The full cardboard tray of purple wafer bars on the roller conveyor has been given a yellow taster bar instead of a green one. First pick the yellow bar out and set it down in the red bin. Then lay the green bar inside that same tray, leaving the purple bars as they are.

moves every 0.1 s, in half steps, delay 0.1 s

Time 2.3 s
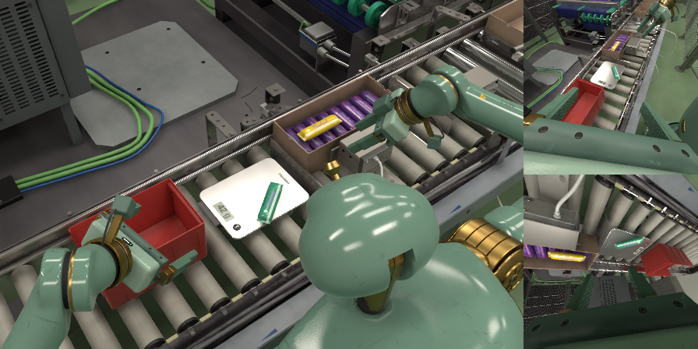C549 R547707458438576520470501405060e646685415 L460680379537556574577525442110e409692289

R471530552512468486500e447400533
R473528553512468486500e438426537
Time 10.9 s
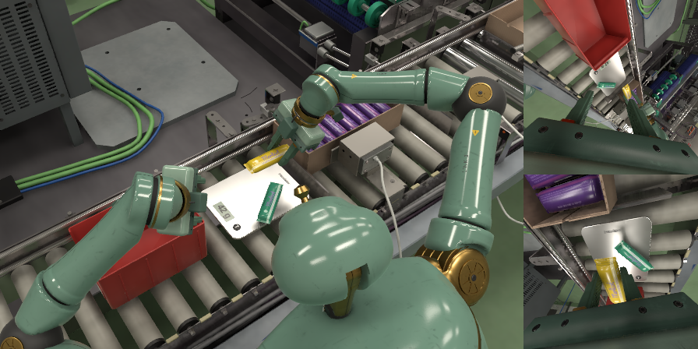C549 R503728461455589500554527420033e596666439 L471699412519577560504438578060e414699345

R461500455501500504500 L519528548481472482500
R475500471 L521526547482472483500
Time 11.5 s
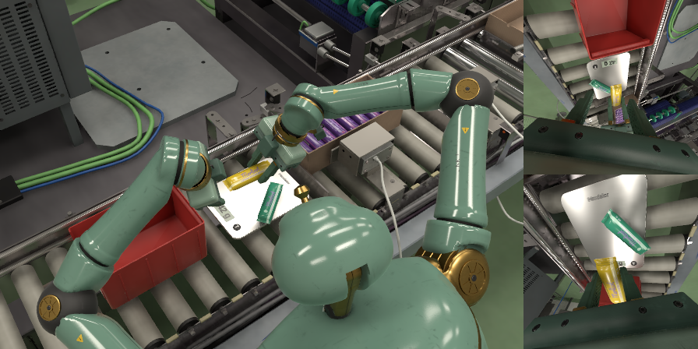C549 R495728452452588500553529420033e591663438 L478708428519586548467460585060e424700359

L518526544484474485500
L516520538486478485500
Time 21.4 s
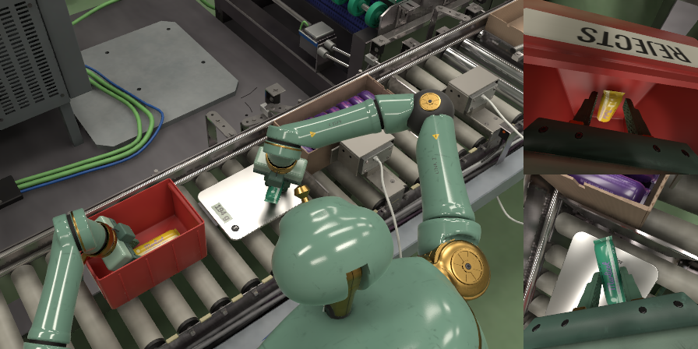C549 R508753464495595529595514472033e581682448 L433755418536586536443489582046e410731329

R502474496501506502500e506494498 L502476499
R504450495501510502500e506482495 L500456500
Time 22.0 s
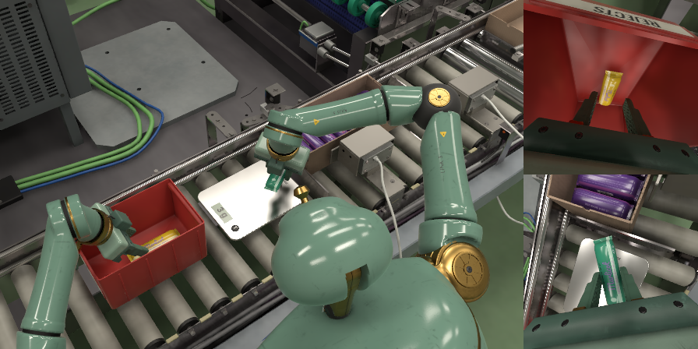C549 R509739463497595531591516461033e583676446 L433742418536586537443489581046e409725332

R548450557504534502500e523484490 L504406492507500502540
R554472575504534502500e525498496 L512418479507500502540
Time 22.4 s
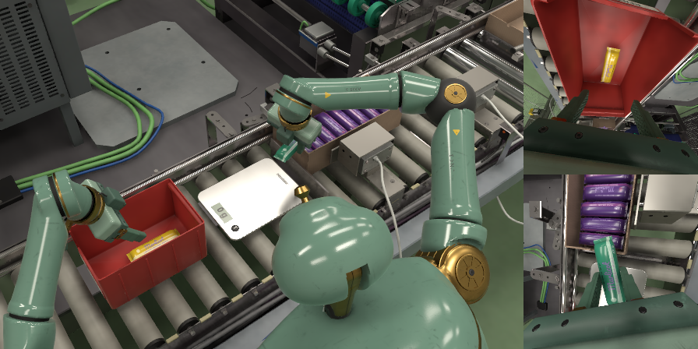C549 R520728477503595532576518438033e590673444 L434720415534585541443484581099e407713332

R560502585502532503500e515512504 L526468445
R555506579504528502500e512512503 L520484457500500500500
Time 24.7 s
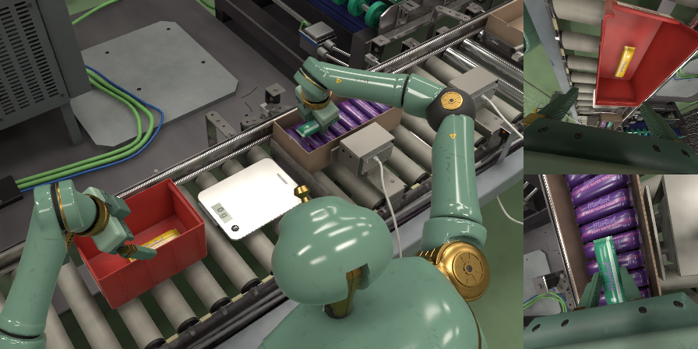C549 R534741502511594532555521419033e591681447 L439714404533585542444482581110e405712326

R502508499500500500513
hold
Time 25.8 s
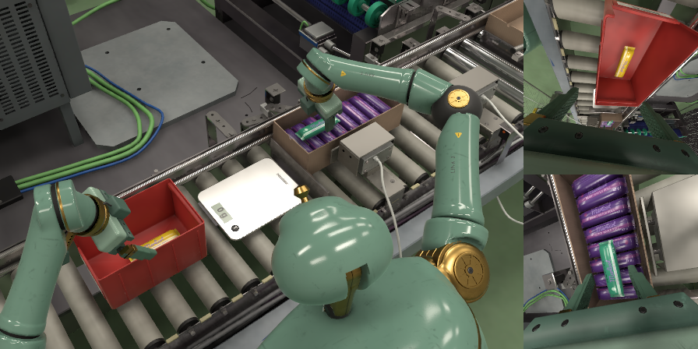C549 R536728498510594534555523420086e595676444 L439714404533584542444482581110e405712326

R532424453506500501524e547468472
R531440454506500501500
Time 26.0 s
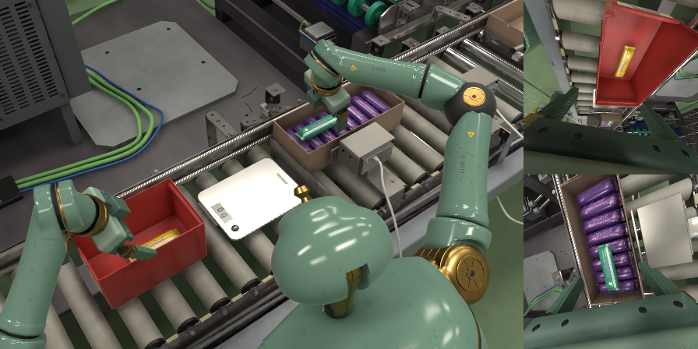C549 R539721495510593535555525420110e597674443 L439714404533584542444482581110e405712326

R525460466506500501500
R516476478
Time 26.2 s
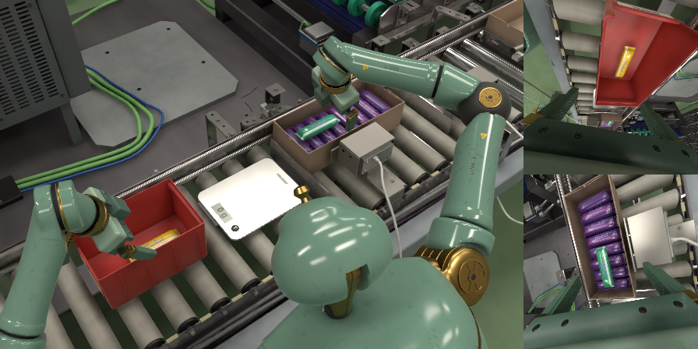C549 R543715490509592538555528421110e604670439 L439714404534584542444482581110e405712327

R509490488
R502496496
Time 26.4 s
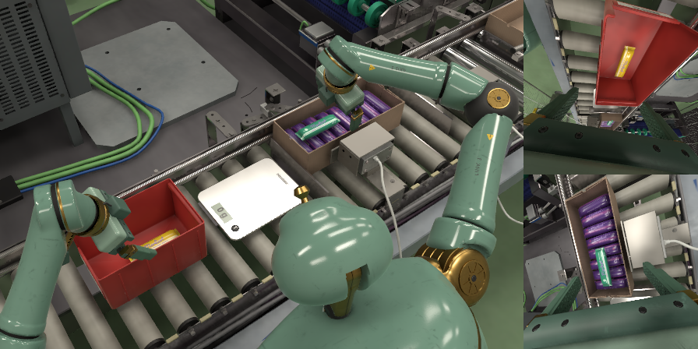C549 R544714488509592538555528421110e605670438 L439714404533584542444482581110e405712327

hold
hold
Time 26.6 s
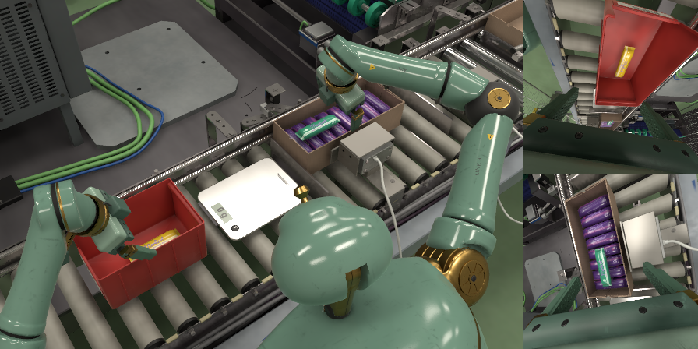C549 R543714488509592538555527421110e605670438 L439714404533585542444482581110e405712327

hold
hold
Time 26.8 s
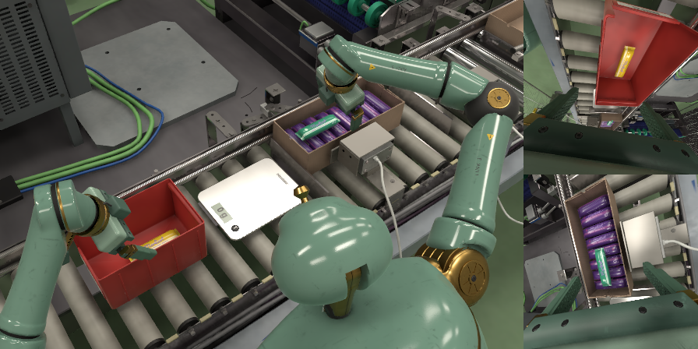C549 R543714488509592538555527421110e605670438 L439714404533585542444482581110e405712327

hold
hold
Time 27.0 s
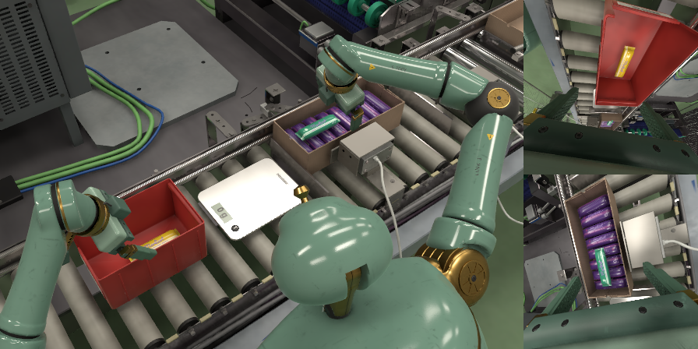C549 R543714488509592538555527421110e605670438 L439714404533585542444482581110e405712327

hold
hold
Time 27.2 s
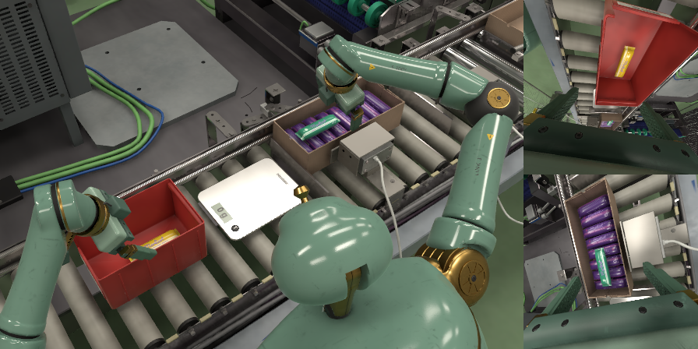C549 R543714488509592538555527421110e605670438 L439714404533585542444482581110e405712327

done
